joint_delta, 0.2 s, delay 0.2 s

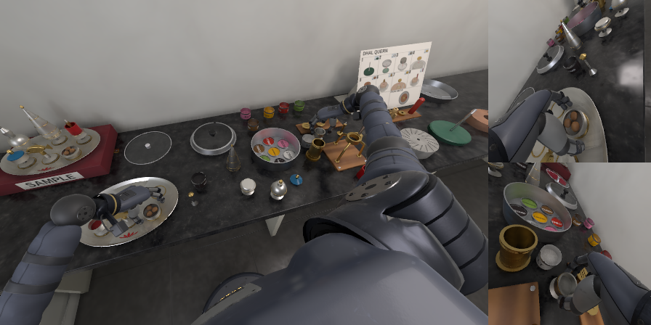R joints 23 59 11 39 81 -84 -83, 434 -677 44, 0 0 -100, 83 56 0, 42, tips 15 16 125, 24 74 126, 6 73 125, -10 40 65, -21 39 58. L joints 31 31 -43 104 55 -69 -17, 494 79 31, 1 0 -100, -47 88 0, 72, tips 15 -4 124, 24 -90 126, 7 -90 126, -10 -41 65, -22 -39 59. Torso joints 801. Base. Head -34 52. Camera 112 -42 605, 51 -35 -79, -56 -83 0

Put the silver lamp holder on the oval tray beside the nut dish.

R482512515546507485538484t501512498i500493499m500493498r500500496l501501496 L511507509524504477525499t500501500i500500500m500501500r500501501l500500500 B500500500
